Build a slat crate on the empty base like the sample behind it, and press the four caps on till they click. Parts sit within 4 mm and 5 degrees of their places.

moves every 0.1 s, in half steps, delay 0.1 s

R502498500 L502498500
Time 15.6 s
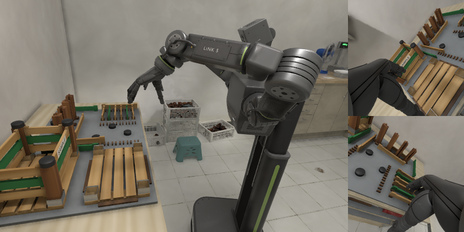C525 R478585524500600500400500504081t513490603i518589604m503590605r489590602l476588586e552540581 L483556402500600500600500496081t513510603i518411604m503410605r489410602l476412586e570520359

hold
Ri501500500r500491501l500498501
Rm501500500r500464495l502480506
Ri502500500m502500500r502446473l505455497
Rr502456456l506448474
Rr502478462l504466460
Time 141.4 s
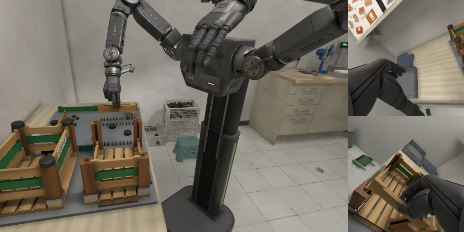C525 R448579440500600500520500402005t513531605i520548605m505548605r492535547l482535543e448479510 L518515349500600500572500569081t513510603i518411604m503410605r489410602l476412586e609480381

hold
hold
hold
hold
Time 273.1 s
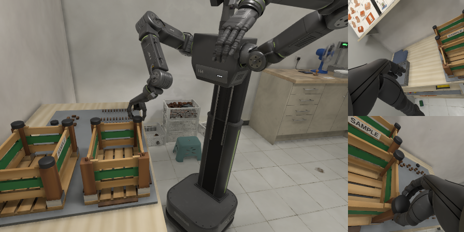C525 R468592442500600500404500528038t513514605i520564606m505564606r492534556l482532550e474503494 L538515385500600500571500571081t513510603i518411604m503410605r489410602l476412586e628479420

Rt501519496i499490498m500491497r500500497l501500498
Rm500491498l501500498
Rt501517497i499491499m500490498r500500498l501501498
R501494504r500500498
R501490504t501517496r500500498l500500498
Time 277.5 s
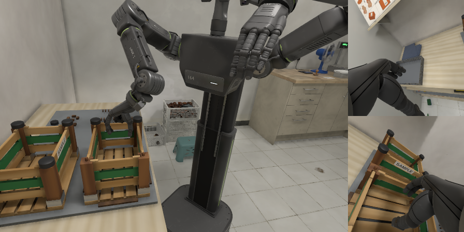C525 R462583392500600500401500516054t512506605i520573605m506573606r492534555l482532550e461497449 L538516344500600500561500579081t513510603i518411604m503410605r489410602l476412586e623479393

B525507512
B515504507
hold
hold
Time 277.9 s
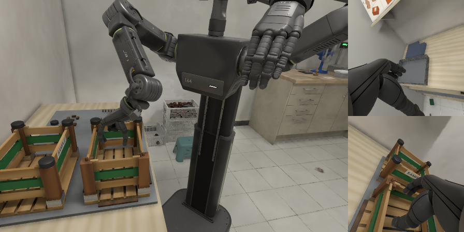C525 R461583380500600500401500513054t512506605i520573605m506573606r492534555l482532550e458496435 L539516334500600500558500581081t513510603i518411604m503410605r489410602l476412586e622479385

hold
hold
hold
R477502515498498500500 L497502496
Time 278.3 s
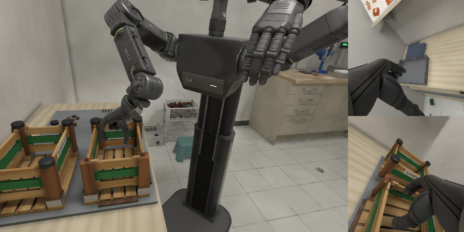C525 R461583381500600500401500513054t512506605i520573605m506573606r492534555l482532550e458497435 L539515336500600500558500581081t513510603i518411604m503410605r489410602l476412586e622479385

R453500538496496501500
R424496566494494501500
R405496583494492499500e434474577
R396496590494492499500
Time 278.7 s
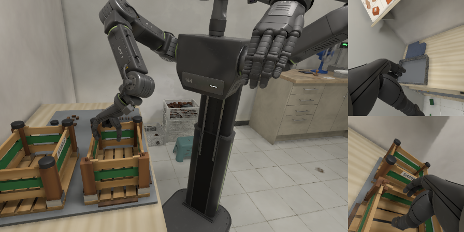C525 R453583387500600498401500510054t512506605i520573605m506573606r492534555l482532550e453495440 L539515335500600500558500581081t513510603i518411604m503410605r489410602l476412586e622479385

R392498589494492501500
R394498589494492501500e426496607
R392498589494492501500e421514622
R394500591494492499500e416538639
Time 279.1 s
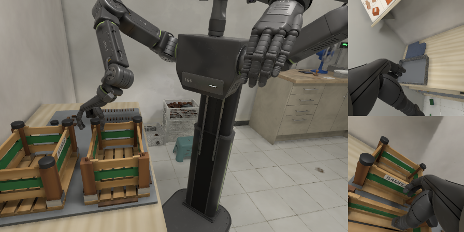C525 R435583401500600494400500505054t512506605i520573605m506573606r492534555l482532550e441491456 L539515336500600500558500581081t513510603i518411604m503410605r489410602l476412586e622479385

R392500591494492501500e419560655
R392500591492492502500e431578663
R390500590492492502500e448588668
R390498590492492502500e468594666
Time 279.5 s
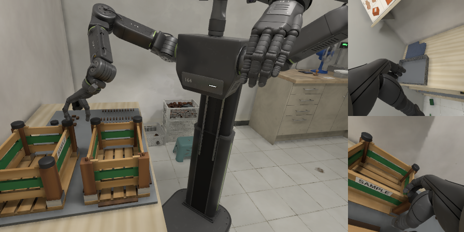C525 R416583416501599490400501500054t512506605i520573605m506573606r492534555l482532550e428499482 L538515336500600500558500581081t513510603i518411604m503410605r489410602l476412586e622479385

R392500591494492501500e488592651
R392502591494494501500e503590638
R394506593494494501500e514582620
R395510595e521570602
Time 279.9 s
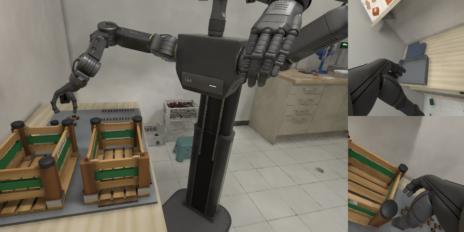C525 R398583431502599486400501495054t512506605i520573605m506573606r492534555l482532550e424515508 L538515336500600500558500581081t513510603i518411604m503410605r489410602l476412586e622479385

R397516596e525546581
R399524596498502502500
R405530595498504502500
R409538594500506502500
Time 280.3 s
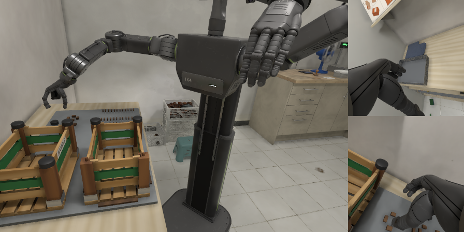C525 R380586446501599485400501494054t512506605i520573605m506573606r492534555l482532550e428524524 L538515336500600500558500581081t513510603i518411604m503410605r489410602l476412586e622479384

R413546595502510502500
R417552594506512501500
R421558594506514501500
R426564590509516502500
